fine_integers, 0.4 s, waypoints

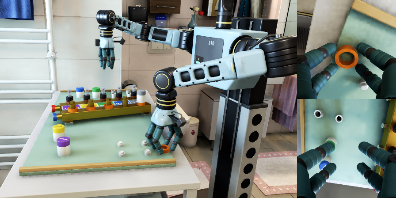R 473 -309 188, 0 0 -100, -1 100 0, 34, tips 18 -25 131, 19 25 131, -19 25 131, -19 -24 131. L 420 250 29, 0 0 -100, 99 16 0, 29, tips 19 22 131, 19 -23 131, -19 -22 131, -19 23 131. Base. Camera 760 928 432, -36 -88 -31, -93 37 4
47311,-30908,18776,-148,31388,23,3376,1826,-2473,13075,1857,2524,13118,-1857,2460,13090,-1857,-2448,13089,41981,24955,2906,-20326,-23948,-57,2870,1894,2219,13142,1857,-2270,13127,-1857,-2225,13129,-1857,2255,13126,0,0,0

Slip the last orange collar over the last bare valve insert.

47311,-30958,18761,55,31401,21,3343,1839,-2498,13070,1857,2488,13111,-1857,2354,13051,-1857,-2428,13098,41988,24959,2932,-20324,-23955,-54,1550,1895,1417,13144,1857,-1596,13127,-1857,-1452,13130,-1857,1581,13126,3,-36,6
